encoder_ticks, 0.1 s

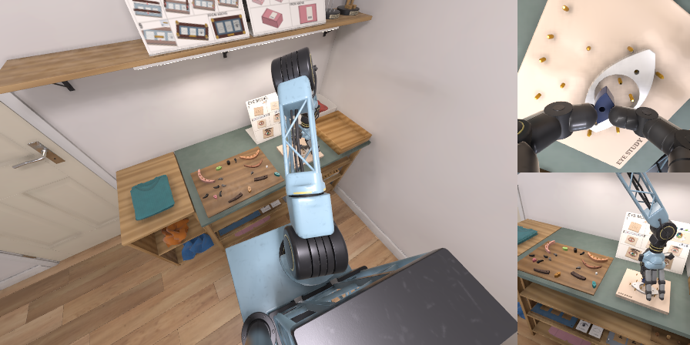R joints 13 55 -28 91 34 43 88, 681 -383 69, 0 0 -100, -81 -58 0, 11, tips 0 -19 158, 30 115 164, 0 15 160, -30 117 164. Torso joints 522. Camera 8 177 904, 55 -21 -81, -36 -93 0
2194,2671,1730,3087,2437,2538,3049,11,0,-19,158,30,115,164,0,15,160,-30,117,164,522

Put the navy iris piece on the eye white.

2207,2673,1743,3078,2433,2548,3019,0,0,-12,155,30,115,164,0,2,153,-30,117,164,522
